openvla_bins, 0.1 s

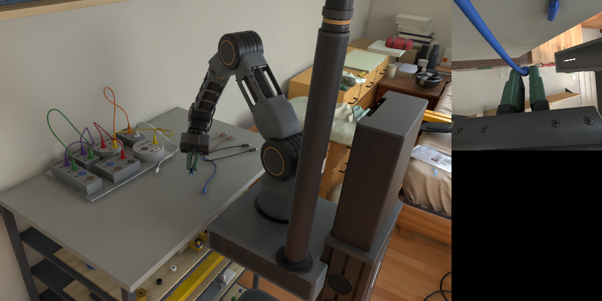R -109 49 1250, -11 92 -37, 99 10 -3, 11. Base. Camera 772, 4 -86 -50

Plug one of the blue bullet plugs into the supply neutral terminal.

130 107 121 141 123 129 1 128 128 128
